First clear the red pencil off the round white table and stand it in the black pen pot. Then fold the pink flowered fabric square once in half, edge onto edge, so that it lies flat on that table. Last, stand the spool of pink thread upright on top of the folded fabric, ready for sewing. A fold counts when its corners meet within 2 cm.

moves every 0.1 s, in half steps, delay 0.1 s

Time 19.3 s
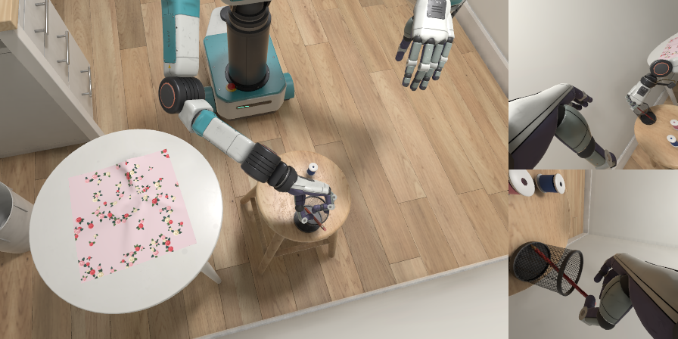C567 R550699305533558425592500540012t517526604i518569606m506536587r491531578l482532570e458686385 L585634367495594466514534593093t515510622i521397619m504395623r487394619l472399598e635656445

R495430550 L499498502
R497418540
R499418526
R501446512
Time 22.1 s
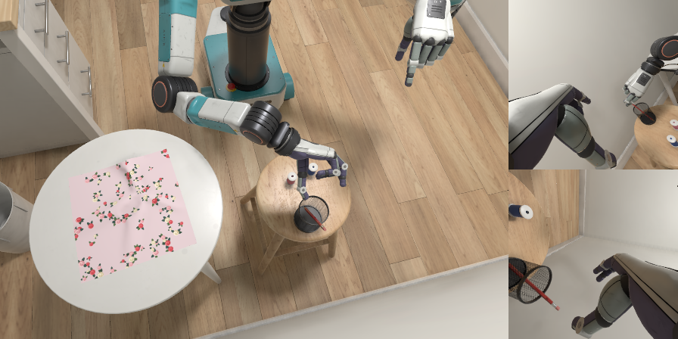C567 R549679317533558425592500540088t516494622i521600620m505595624r491531578l482532570e454684384 L585634367495594466514534593065t515510622i516397619m506464587r491469578l481468571e635656444

Rt499498500
R493494501503504499500t498505500i501498501m501496500 L491498496502500501500t500496500i500503501
R482488501508510497500t498509500i500495502m500492500 L477498488508498501500t500493500i500506502
R470482499511518494500t499511500i500492503m500489500 L460498478512494503500t500490500i500509503
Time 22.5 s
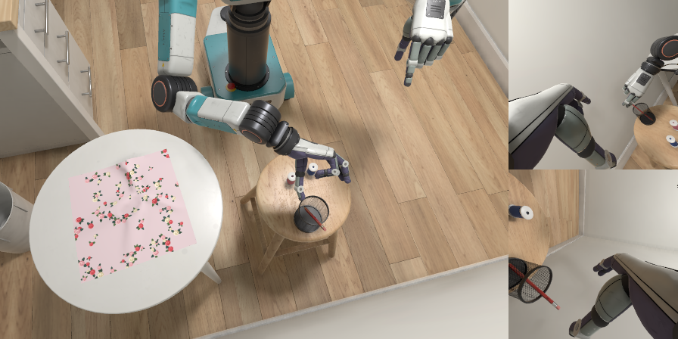C567 R548678317532558425592499539093t516491622i524603619m506605623r491531578l482532570e453685384 L584634367494594467515534593064t515509622i516397619m506464587r491469578l481468571e634656443

R457476498516524494500t500511500i500491502m500489500 L443500470513492506500t500489500i499510503
R448478499519528493500t500511500i500490502m500489500 L434506466514492508500t500489500i499511502
R442480498519530491500t500511500i500490501m500489500 L432508465512490508500t500488500i499511502
R440482497519530491500t500510500i500491501m500488500 L431512467509490509500t500490500i500511501e460488438
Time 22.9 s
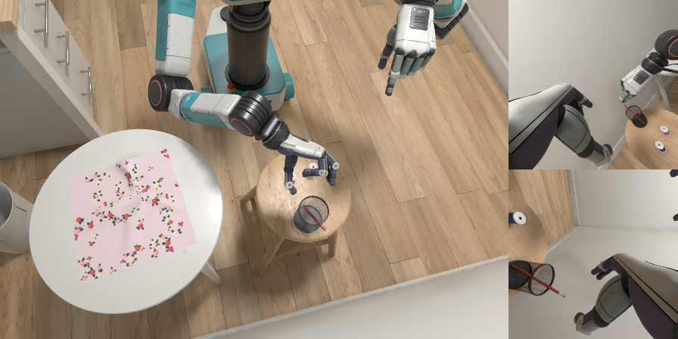C567 R539674317523565428597491522072t515504622i524592622m506591623r491531578l482532570e450685385 L573635361492597476508525597046t515497622i515408622m506464587r491469578l481468571e628653428

R437482498521532492500i500490500m500488500 L431516467508492510500t500492500i500509501e468482453
R435486497521532492500t500505500i500490500m500488500 L433518468508492510500t500494500i500510500e466488454
R435488497519530491500t500505500i500489500m500489500 L433518468508490510500t500496500i500510500
R435490497519530493500t499505500i500492500m500495500 L433520468507490510500t500495500i500509500
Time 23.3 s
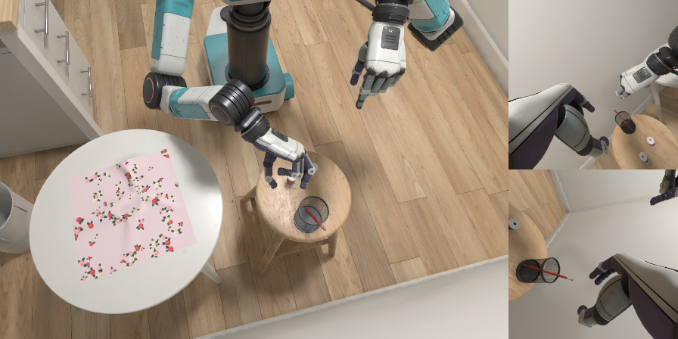C567 R525671316511575435598483497049t516514622i524580623m506577623r491531578l482532570e446686387 L558638354487598483500518598029t515486622i515420623m506464587r491469578l481468571e620650416

R436488496519530493500t499506500m500496500 L434520471504490511500t500494500
R436490496519530491500t500507500i500496500 L436522471504490511500t500493500i500504500
R435492497519530491500t500497500i500501500m500499500e488502508 L436524471506490511500t500493500
R435492497519530493500t501503499i500496500m500497499r500499497l501500499 L436524471506492511500t501496499i501509499m500500499l501500499
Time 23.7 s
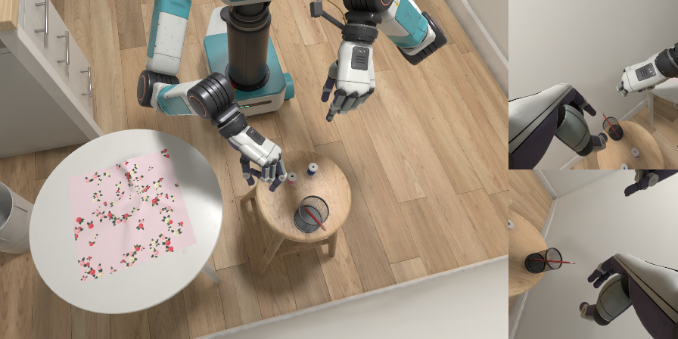C567 R511670316503583445594479472035t515521622i524572623m506570623r491531578l482532570e441686388 L544643347480597486491512599018t515480622i515429623m506464587r491469578l481468571e609653406

R436496496520530494500t500501500i500499500m501500500r500500499l500500501 L436528471504492511500t500500499i500501500m501500500l501500500
R433498494521530492500t500506500i500497500 L434530471502490510500t500498500i500499500m500500501
R432498496519530491500t500502500i500499500m500499500l500500501 L436528471502490510500m500500501
R434500497519530493500t500507498i500497499m499497499r500499497l501500498 L437530474504492511500
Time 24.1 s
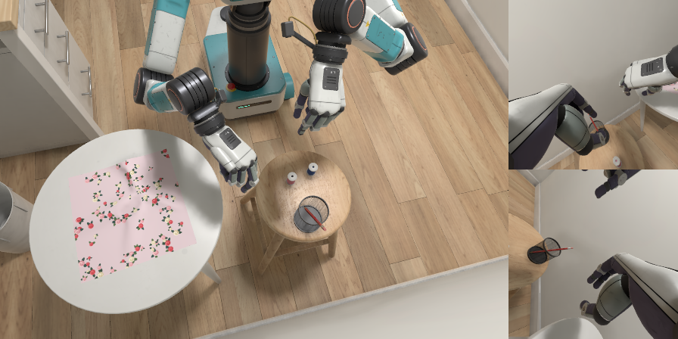C567 R496669315497591458583479449032t515523622i524570623m507569623r491531578l482532570e438686389 L529649341473596488483507598013t515477622i515433623m507464587r491468578l482468570e597656400

R436502496520530494500t500501500i500501500m499500500r500499500l501500501 L437532474502492510500e465500484
R436504496521530492500i500501500r500500501 L437532474501490512500e481480485
R435504497519530491500r500501501 L441534476501490512500e481480485
R438508496519530493500 L443538476502492510500e468500488
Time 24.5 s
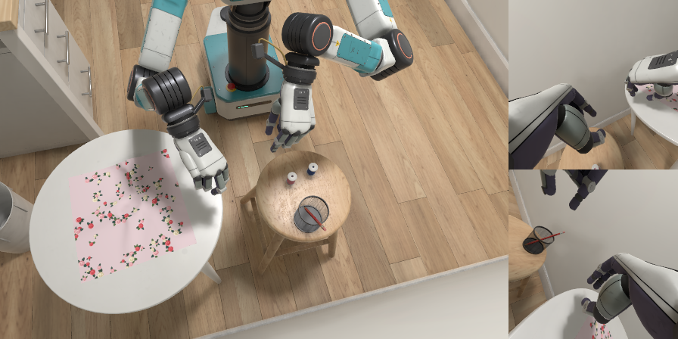C567 R482670315495596473568484428028t515526622i524569623m506568622r491531578l482532570e434685390 L515656335467594489476503597012t515474622i515431623m506464587r491469578l482468570e589655396

R439510495520530494500r500500499 L443540476500492509500e458516490
R439512495520530494500 L442540478498492510500e454522495
R441518495519530491500 L443544481498492510500e455526497
R449520497517528492500 L452540485499494508500
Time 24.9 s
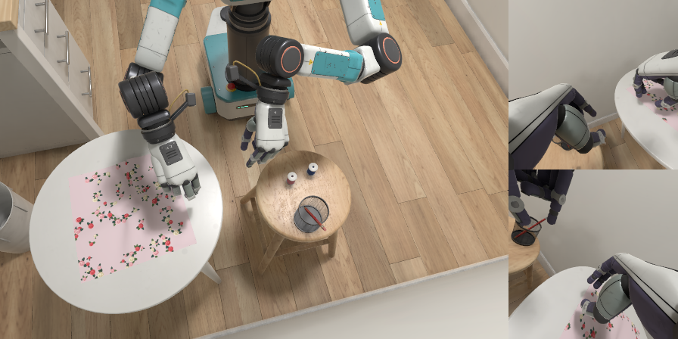C567 R468672314497599489549492413029t515525622i524570623m506569623r491532578l482532571e431684391 L502665329461591487470501595012t515474622i515431623m506464587r491469578l482468570e580657394

R461520498513522495500 L466536489499496506500
R478510499507512499500 L478520495
R491504500503504499500 L492508499
hold
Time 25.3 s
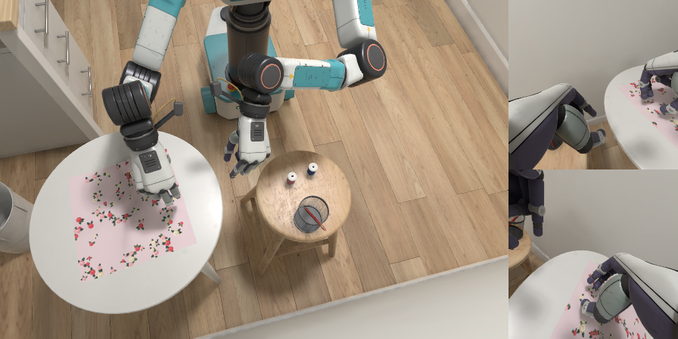C567 R460676314500600500534499406029t515525622i524570623m506569623r491532578l482532571e429684392 L494673326457589485467500594012t515474622i515431623m506464587r491469578l482468570e574662394

hold
hold
R502498501 L500498500500498500500
R503498499 L502498501
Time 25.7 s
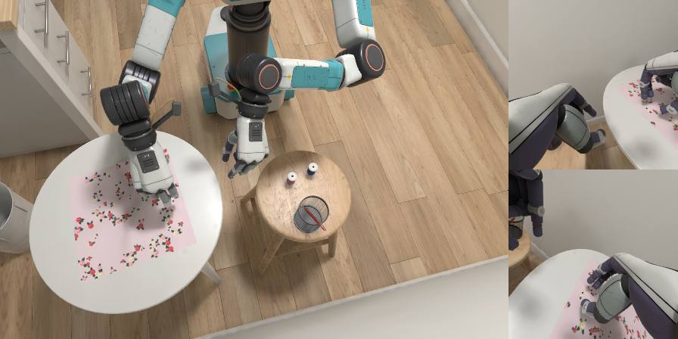C567 R459677314501600500534500406029t515525622i524570623m506569623r491532578l482532571e429684392 L493673326457589485467500594012t515474622i515431623m506464587r491469578l482468570e573662394

R503498497 L502498501
R503498497
hold
hold
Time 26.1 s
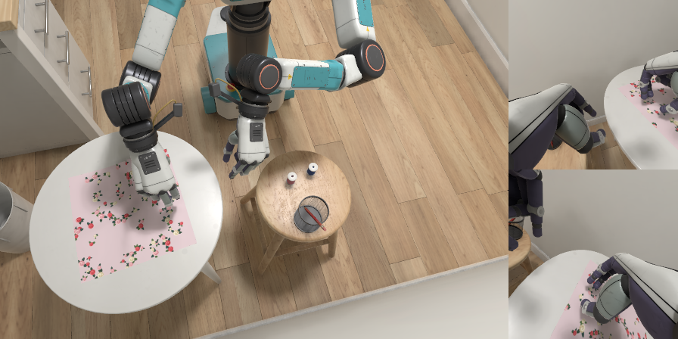C567 R460677314501600500534500406029t515525622i524570623m506569623r491532578l482532571e429684392 L494673326457589485466500594012t515474622i515431623m506464587r491469578l482468570e574662394

R497500503500502500500 L497498501
R497504503
R496522500
R493542497
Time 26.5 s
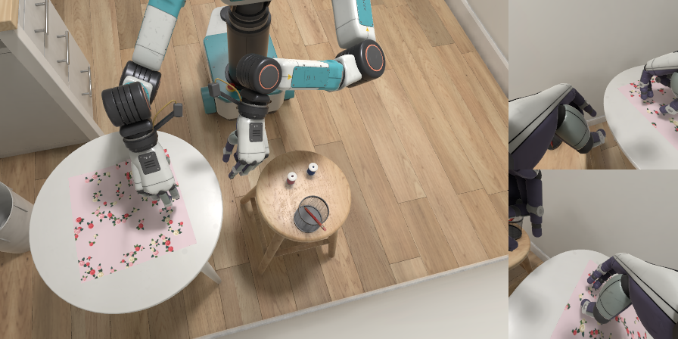C567 R459677314501600500533500406029t515525622i524570623m506569623r491532578l482532571e429684392 L493673326457589485466500594012t515474622i515431623m506464587r491469578l482468570e573662394

R494544499500498500500e504522521
R497532501
R499520502
R500512500
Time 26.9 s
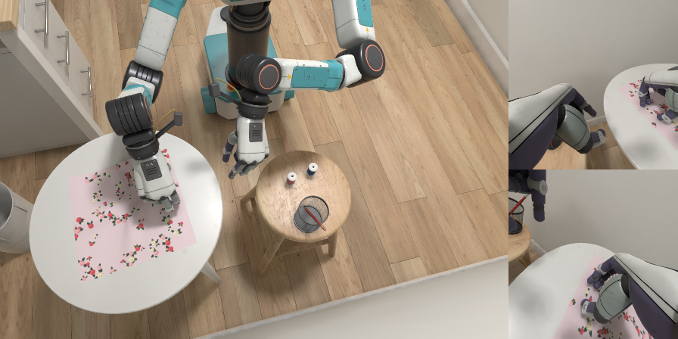C567 R459685313501600500534500406029t515525622i524570623m506569623r491532578l482532571e430688396 L493673326457589485466500594012t515474622i515431623m506464587r491469578l482468570e573662394

R502506501
R502504501
Rt500501500
R500504500
hold
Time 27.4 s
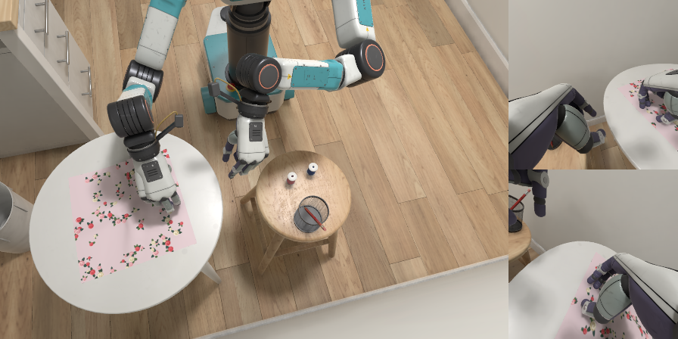C567 R458687314500600500534500406029t515525622i524570623m506569623r491532578l482532571e430689397 L493673326457589485466500594012t515474622i515431623m506464587r491469578l482468570e573662394

hold
Rt500503500i500498500m500499500
R502502496i500501500l500501500
Rt502508498i500498500m500497499r500499497l501500498 L500500500
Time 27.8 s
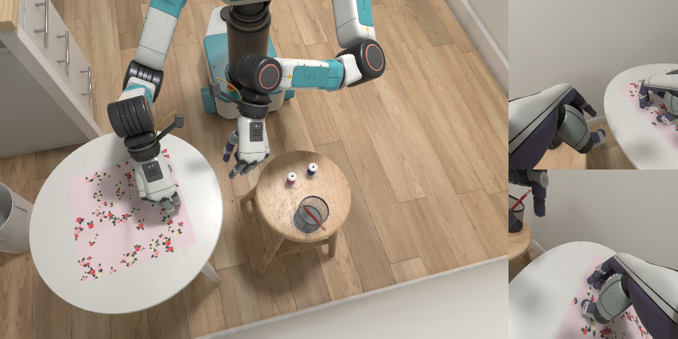C567 R459687314500600500534500406029t514525622i524569623m506569623r491532578l482532571e430689397 L494673326457589485466500594012t515474622i515431623m506464587r491469578l482468570e573662394

R502502496t502512497i499496499m500494498r500499496l501499496
R502502496i499495499r500499496l502499496
R502500496t501507498i500496499m500496499r500499496l502499496 L497498501
R502498496t500504499i500497500m500497500r500499496l502500496
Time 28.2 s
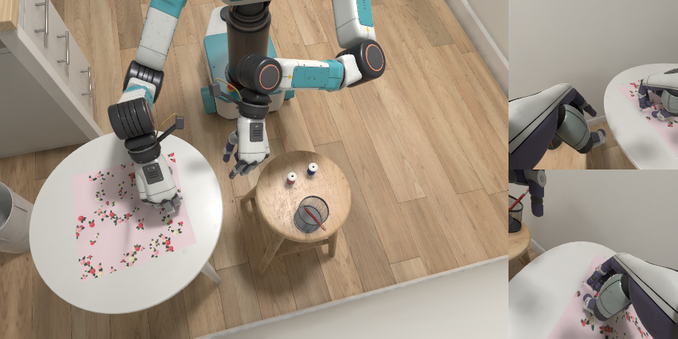C567 R459687312500600500534500406014t516535619i523566622m506564621r492531575l482531567e430689396 L494673326457589485466500594012t515474622i515431623m506464587r491469578l482468570e573662394

R502498496r500499496l501499496 L500498500
R504498495t500502500i500498500r500499496l501499496 L504498502
R504498495t500502500i500497500m500498500r500499496l501499496 L502498501
R502498495t500503500m500498500r500499496
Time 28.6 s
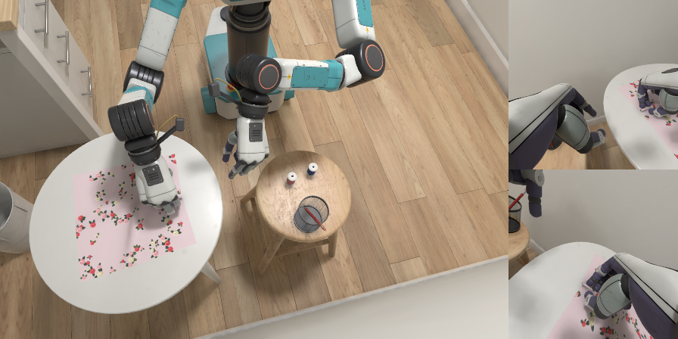C567 R459687311501600500534500406008t516539619i523563622m506561621r492529572l484530562e430688396 L493673326457589485466500594012t515474622i515431623m506464587r491469578l482468570e573662394

R502498496m500497500r500499496
Rt500503500i500498500m500497500r500499496l500501499
R500498500i500497500r500500496l500501499
R500498500t500503499m500497499l500501499
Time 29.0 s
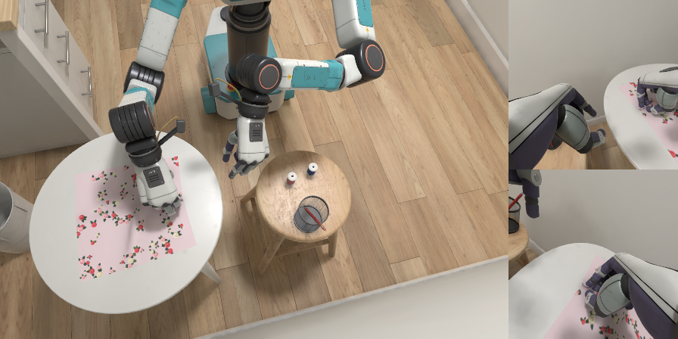C567 R460687311501600500534500406002t516542619i523560622m506558621r492528568l484530559e431688395 L493673326457589485466500594012t515474622i515431623m506464587r491469578l482468570e573662394

Rt500503499i500497499r500500497l500501499
Rt500503499i500497499m500497499r500500497
hold
Rm500498500
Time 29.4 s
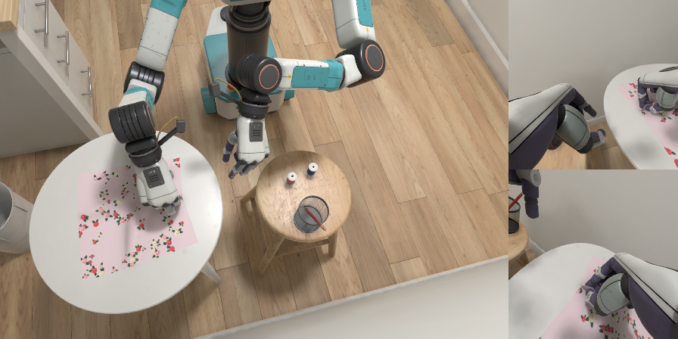C567 R460687310501600500534500406000t516544618i523557622m506556620r492528565l483531557e431688395 L493673326457589485466500594012t515474622i515431623m506464587r491469578l482468570e573662394

Rr500501498
R497500501
hold
hold
R499498502
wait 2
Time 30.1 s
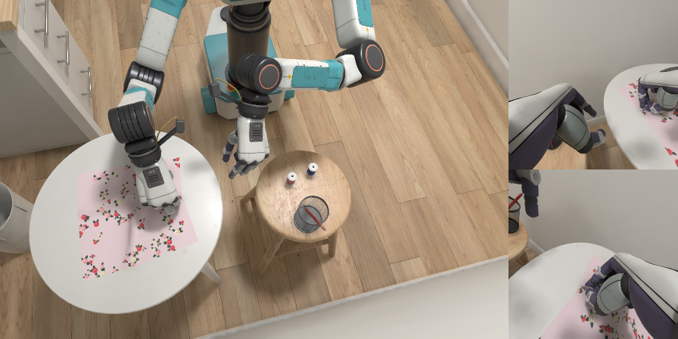C567 R459687311501600500534500406000t516544618i523557621m506555621r492529564l483531556e431688395 L493673326457589485466500594012t515474622i515431623m506464587r491469578l482468570e573662394

hold
hold
R499494502
R500492500
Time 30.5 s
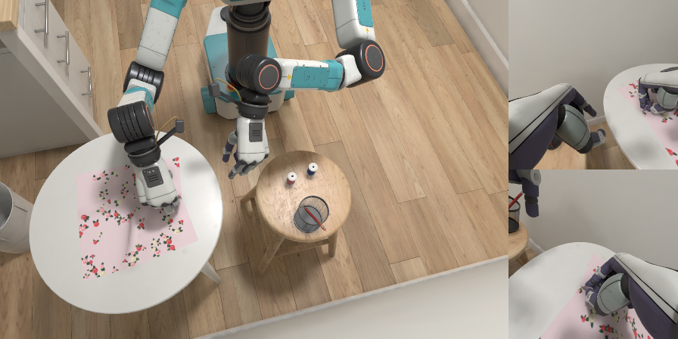C567 R459687311501600500534500406000t516544618i523557621m506555621r492529564l483531556e430688395 L493673326457589485467500594012t515474622i515431623m506464587r491469578l482468570e573662394

R503494499t499499500i499500500m500501500r499500502l501500503
R503496499t499493502i500503501m500505501r499501506l501499507
Rt499489503i500506501m500508502r499500509l499501509
Rt499489503i501505501r499502510l499501511
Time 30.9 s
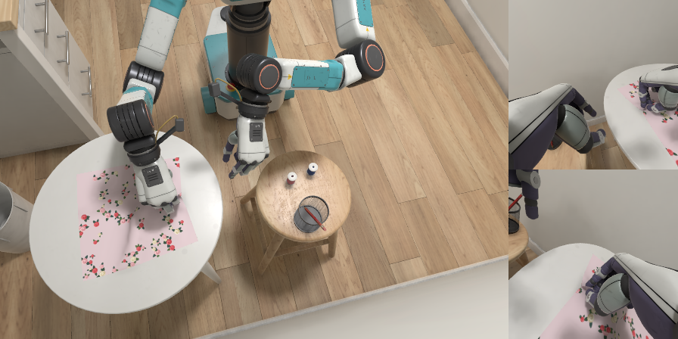C567 R459686311501600500534500406000t516543619i523558622m506556621r492529567l483531558e431687395 L494673326457589485466500594012t515474622i515431623m506464587r491469578l482468570e573662394

hold
R497496503i500502500m500502500r500501503 L497500503
R497484503m500502500r500501502
R499470502t500498500i500502500l500501502 L499498502
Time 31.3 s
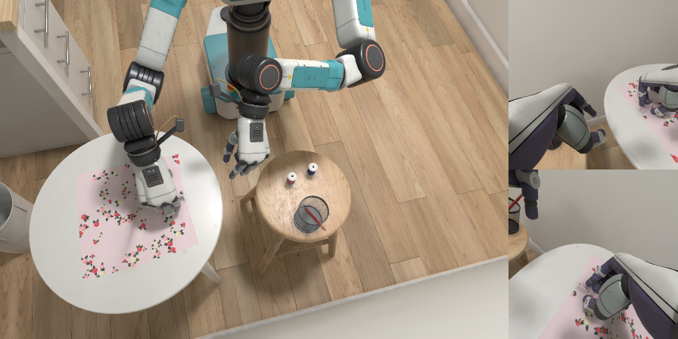C567 R459686311501600500534500406015t515532622i524563623m506563623r491531577l482532568e431687394 L494673326457589485466500594012t515474622i515431623m506464587r491469578l482468570e573662394

R502454501m500502500
R500448500
R499466502
R499488502
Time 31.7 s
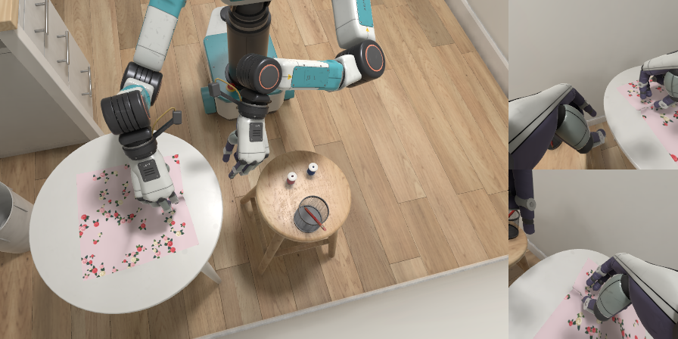C567 R459677311501600500534499406019t515531622i524565623m506565623r491532579l482532570e431683390 L493673326457589485466500594012t515474622i515431623m506464587r491469578l482468570e573662394

hold
hold
R469502491500502500500t500497500i500503500m500502500 Lt500499500i500501500
R438504483
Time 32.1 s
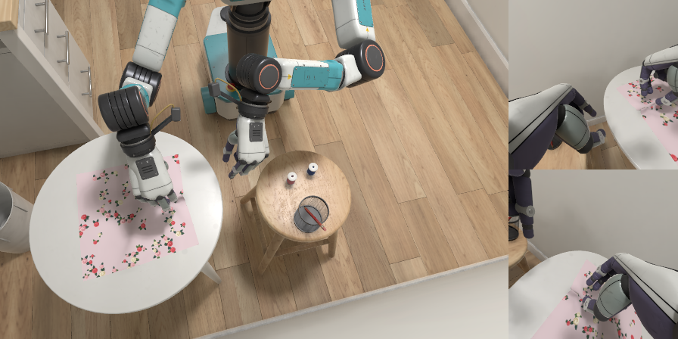C567 R459676311501600500534500406020t515530622i524565623m506565623r491532579l482532570e430683390 L493673326457589485466500594012t515474622i515431623m506464587r491469578l482468570e573662394

R424506479500504500500
R426504480 L495500498
R428506481500502500500 L469506486500502500500
R426504480499504502500 L439510475500504500500e455474484
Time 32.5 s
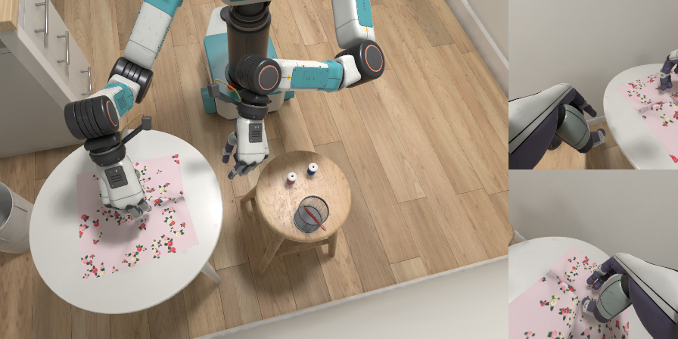C567 R443677306501600500532500405025t515528622i524568623m506567623r491532579l482532570e424680391 L493673326457589485466500594011t516474622i515432623m506464587r491469578l482468570e573662394

R424506479 L427512467498504499500e452452476
R423504481500504500500 L427512467498504499500e447444476
R425506482 L425512466500504500500e441444480
R426506480500502500500 L425512466499504502500e435442484
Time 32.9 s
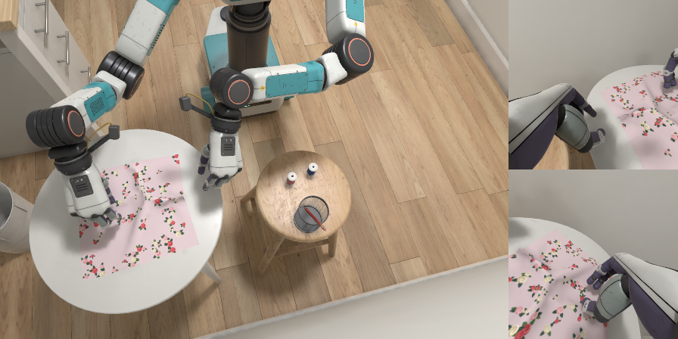C567 R426679301501600500529500404025t515527622i524568623m506567623r491532579l482532570e419676391 L477676319457589486470500595011t516473622i515432623m506464587r491469578l482468570e562653390

R426506480499504502500 L427512467499504502500e429448492
R434502481 L434512471500504500500e426454498
R461502489 L460520482e452470500
R488500497 L488528492e485488500
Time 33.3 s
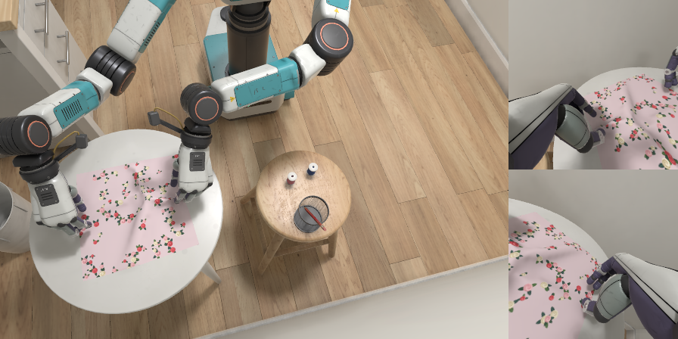C567 R411680297500600500528500404025t515527622i524568623m506567623r491532579l482532570e415670390 L462679312457589488473500596011t516473622i515432623m506464587r491469578l482468570e547642387

L501528498e500502500
L500524500e501508503
L499518502
L499512502
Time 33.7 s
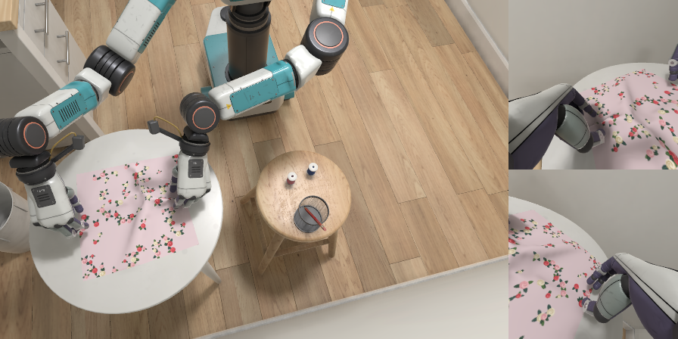C567 R411680297500600500528500404025t515527622i524568623m506567623r491532579l482532570e415670390 L461685311457589488472500596011t516473622i515432623m506464587r491469578l482468570e544641388

hold
L502502501
hold
hold
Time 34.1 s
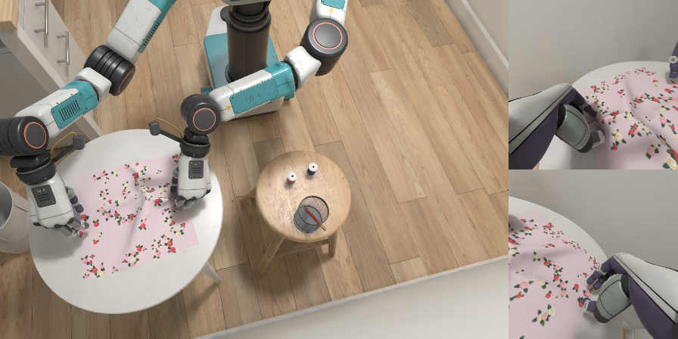C567 R411680297500600500528500404025t515527622i524568623m506567623r491532579l482532570e415670390 L461687311456589488472500596011t516473622i515432623m506464587r491469578l482468570e544642388

R500510500 Lt500498500i500503500
R500520500 Lt499495500i500506499
R500524500 L500500500
R499520502 Lt499495500
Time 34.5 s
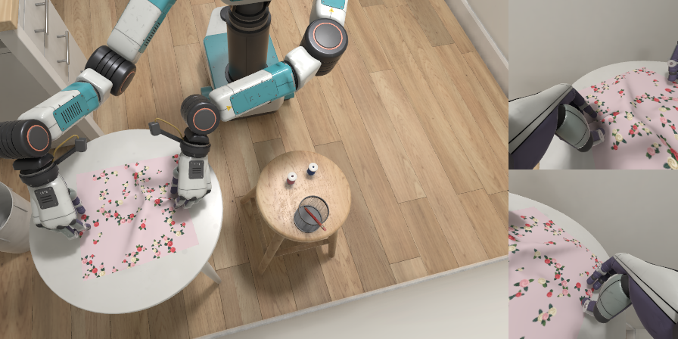C567 R411683297500600500528500404025t515527622i524568623m506567623r491532579l482532570e415670390 L461687311457589488472500596006t516471622i515436622m506464587r491469578l482468570e544643388

R500516500 Lt500495500i500499500
R502512501 Lt500495500
R502508501 Lt500495500
R500504500 Lt500495500
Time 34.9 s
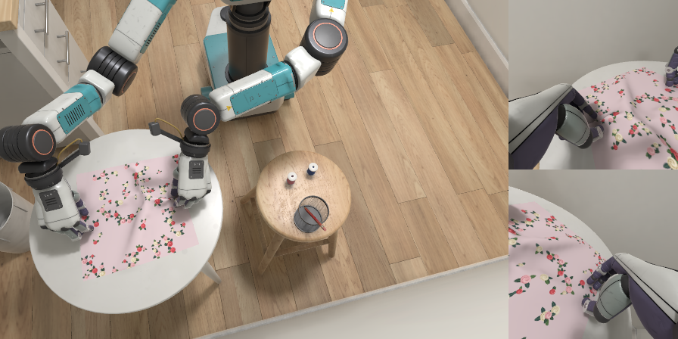C567 R411687297500600500528500404025t515528622i524568623m506567623r491532579l482532570e415672392 L461687311456589488472500596001t516466622i516436622m506464587r491469578l482468570e544643388

R500504500 Lt500495500i500499501
Lt499495500i499494501
Rt500500501 Lt499495500
Rm501501500 Lt499495499
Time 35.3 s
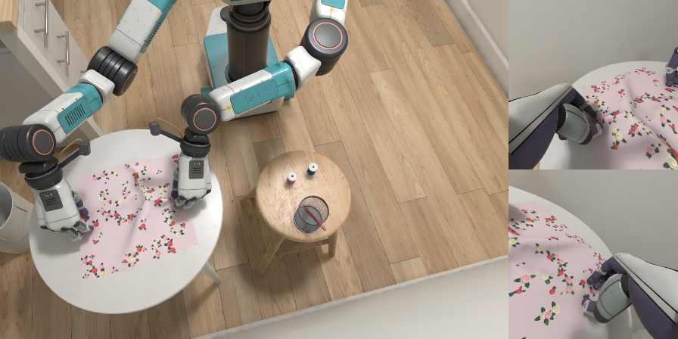C567 R411687297500600500528500404025t515528621i524568623m506567623r491532579l482532570e415672392 L461687311456589488472500596000t516461623i515433623m506464587r491469578l482468570e544643388

Rt501500501 Lt500494497i501508499m500500499
Lt501483491i503521495m500502496r500501496l501500497
Lt501482491i503522495l502501496
Lt500488495i502512497m500502496r500501496
